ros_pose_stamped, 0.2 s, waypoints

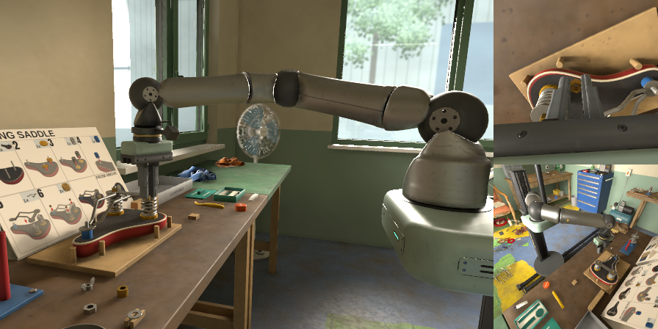R 668 64 133, 0 0 -100, 33 95 0, 12. Base. Camera 270 707 313, 24 -96 -15, -97 -25 3
pose: {position: {x: 0.6683, y: 0.0642, z: 0.1326}, orientation: {x: 0.166, y: 0.986, z: 0.001, w: 0.000}}
gripper: {position: 0.0122}
base: {forward: 0.0000, left: 0.0000, turn_left: 0.000}

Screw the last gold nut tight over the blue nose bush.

pose: {position: {x: 0.6967, y: 0.0995, z: 0.1462}, orientation: {x: 0.123, y: 0.992, z: 0.002, w: 0.000}}
gripper: {position: 0.0086}
base: {forward: 0.0000, left: 0.0002, turn_left: 0.000}
